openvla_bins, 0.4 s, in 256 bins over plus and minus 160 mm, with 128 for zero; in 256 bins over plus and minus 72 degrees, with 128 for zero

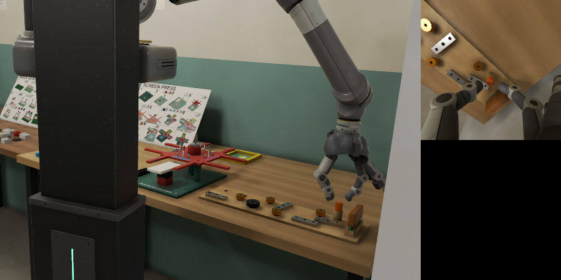R 354 144 1135, -5 97 23, 99 2 12, 31, tips 0 -29 175, 30 125 157, 0 26 178, -30 125 157. Base. Camera 1267, 5 -97 -22

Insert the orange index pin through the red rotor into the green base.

127 143 132 128 128 128 53 128 128 128 128 128 128 128 128 128 128 128 128 128 128 128
